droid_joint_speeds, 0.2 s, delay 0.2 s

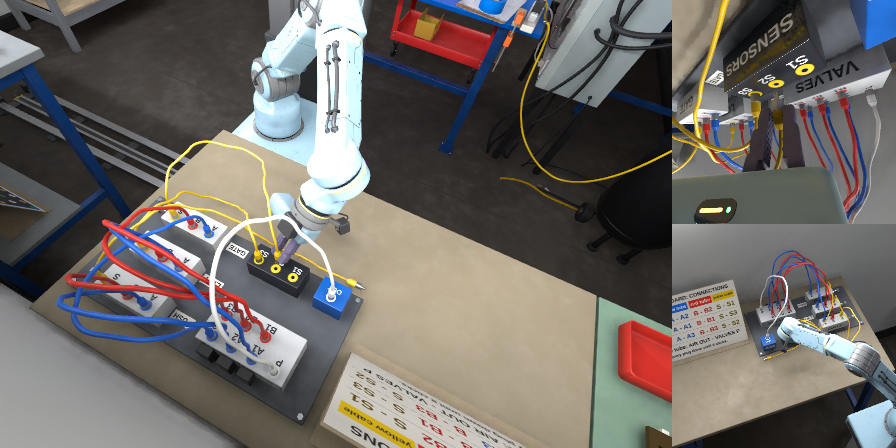R joints -61 36 -30 86 -35 55 63, 574 327 104, 53 -25 -81, 44 90 2, 12. Torso joints 413. Camera 833 500 665, -54 -17 -82, -43 90 9

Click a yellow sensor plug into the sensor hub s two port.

[0.01, 0.05, 0.00, -0.01, -0.01, -0.01, -0.01, 0.90, 0.000]
